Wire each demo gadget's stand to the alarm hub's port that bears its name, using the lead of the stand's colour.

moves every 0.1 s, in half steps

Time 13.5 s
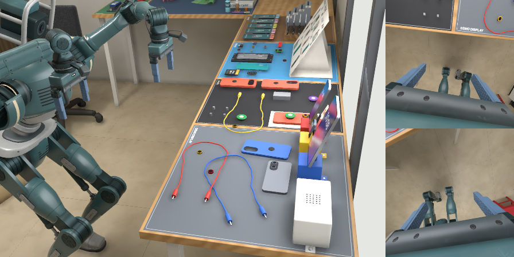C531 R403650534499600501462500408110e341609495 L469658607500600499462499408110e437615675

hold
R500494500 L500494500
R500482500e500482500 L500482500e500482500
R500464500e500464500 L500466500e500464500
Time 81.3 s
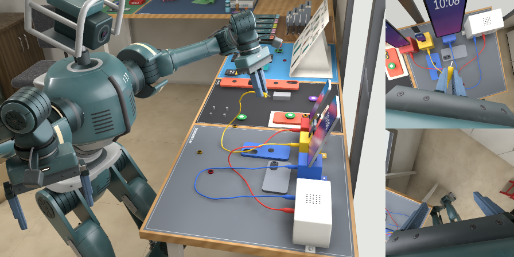C531 R432632394500600500410500456110e367611410 L547644522523595478430500428011e528629602

L493494383488524490500
L485504382488502490500
L482516384488482490500
L478524386490466489500
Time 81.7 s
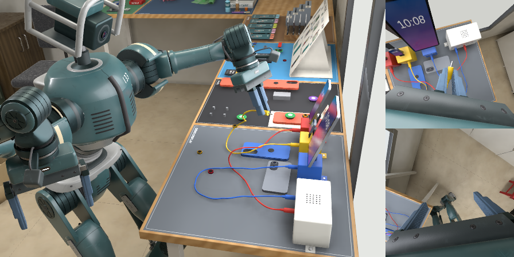C531 R432632394500600500410500456110e367611410 L545645499529591472430501429011e533627582

L476530391490456489500
L480540398491458491500
L487554408496464496500
L495570420499474503500
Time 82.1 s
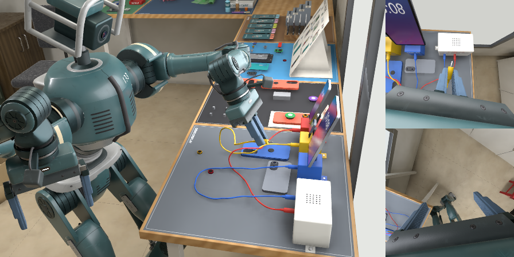C531 R432632394500600500410500456110e367611410 L540656473542588480456501410011e532627558

L502582429501480506500
L506590436503484510500
L508594440504488512500
L508596440504488512500
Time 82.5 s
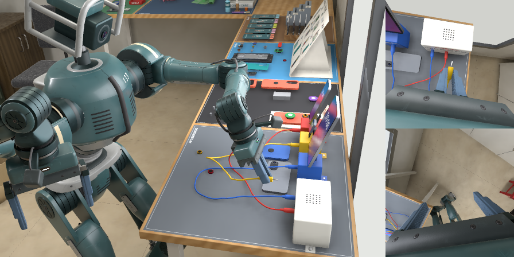C531 R432632394500600500410500456110e367611410 L542676459538592487466501406011e527634542

L509594442504488512500
L511590445501488511500
L511584452500490509500
L512566465501494506500
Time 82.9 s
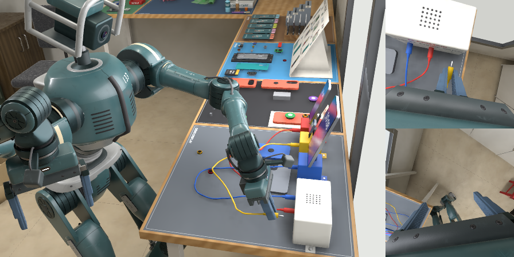C531 R432632394500600500410500456110e367611410 L543694447532595491473500404011e519643528

L512548480502496504500
L512532492
L507516496498498501500
hold
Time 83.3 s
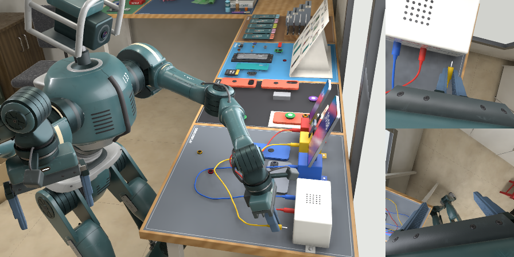C531 R432632394500600500410500456110e367611410 L545700445531595492474500403011e515645524

hold
hold
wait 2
L507502510
L511502517
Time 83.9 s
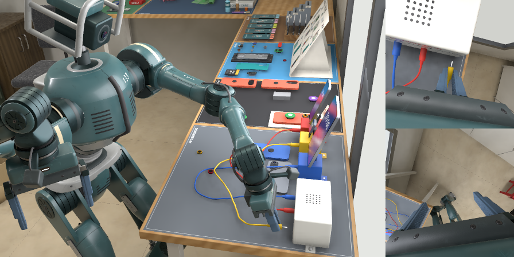C531 R432632394500600500410500456110e367611410 L546700446531595492474500403011e516646525

L513502513
L512500505
L511500499
L512500496
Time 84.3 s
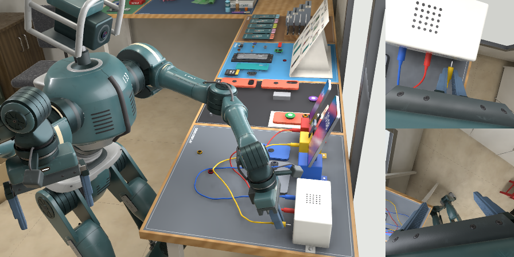C531 R432632394500600500410500456110e367611410 L548700448530595492474500403011e517646526

L512500496
L512498496
L513498495
L518500495
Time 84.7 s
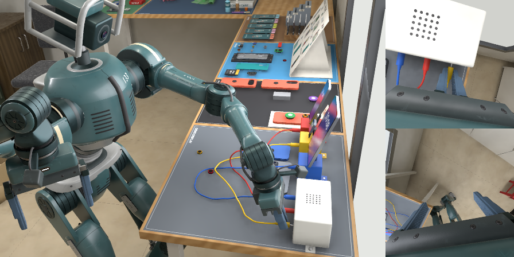C531 R432632394500600500410500456110e367611410 L551700447530595492474500403011e515645524

L521500496
L522500495
L526500494
L526500494
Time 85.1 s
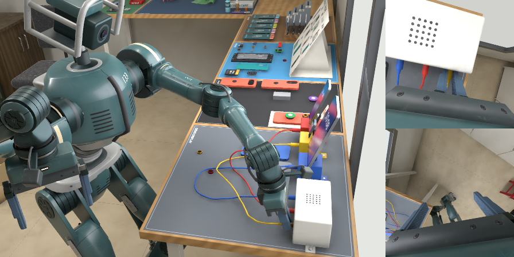C531 R431632395500600500410500456110e367611410 L553700446529596493474500403012e513645521

L528500493
L526500494
L518500495
L511500499
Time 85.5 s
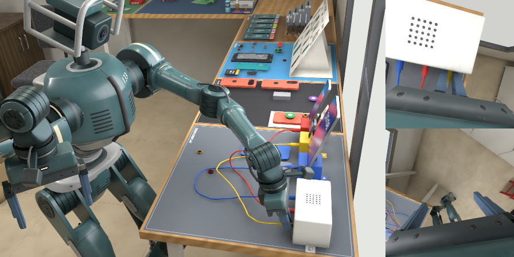C531 R431632395500600500410500456110e367611410 L553700446528596493474501403011e512645521

L506500499
L504500500
L503500501
hold
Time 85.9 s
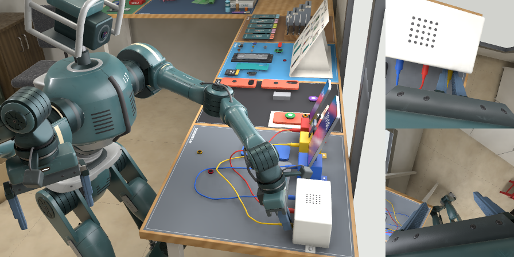C531 R432632394500600500410500456110e367611410 L553700446530595492474500403011e514645523

hold
L503500501502500499516
hold
hold
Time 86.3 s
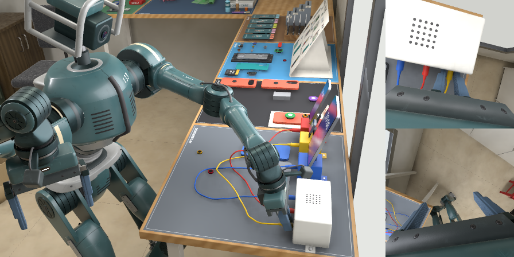C531 R432632394500600500410500456110e367611410 L553700447530595493474501403024e514645522

L499500498
L499498498
L497492499
L492482502
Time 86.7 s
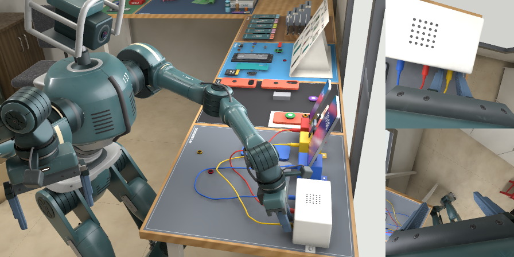C531 R432632394500600500410500456110e367611410 L553700446530595493474501403027e514645522

L483462506
L470446511500500500540
L455434514500500500540
L443426515500500500539
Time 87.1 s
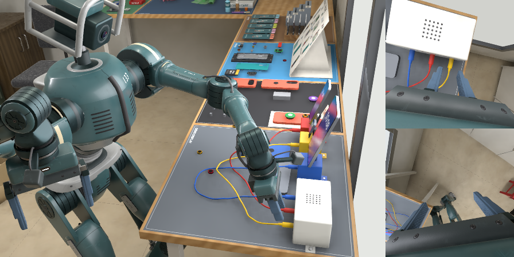C531 R432632394500600500410500456110e367611410 L546688448530595492474500403040e518640527

L441428516e514476520
L447436515
L463454512
L477472507
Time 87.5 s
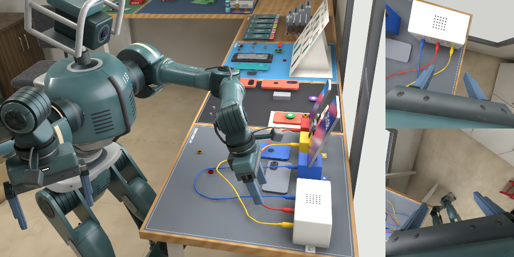C531 R432632394500600500410500456110e367611410 L535675451531595492474500403070e520634530

L488488504
L496496500
hold
hold
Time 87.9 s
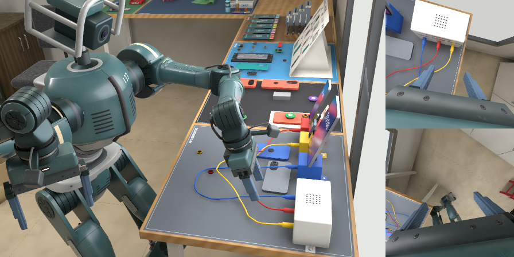C531 R432632394500600500410500456110e367611410 L534673452530595492474500403070e520634530

hold
hold
hold
hold
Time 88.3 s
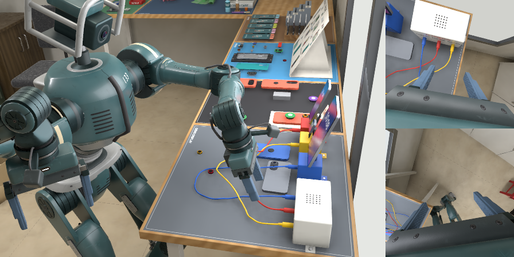C531 R432632394500600500410500456110e367611410 L534673452530595492474500403070e520634530

hold
hold
hold
hold
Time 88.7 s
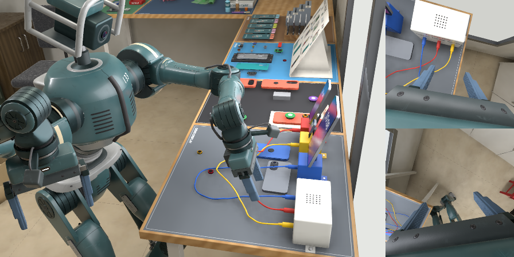C531 R432632394500600500410500456110e367611410 L534673452530595492474500403070e520634530

done
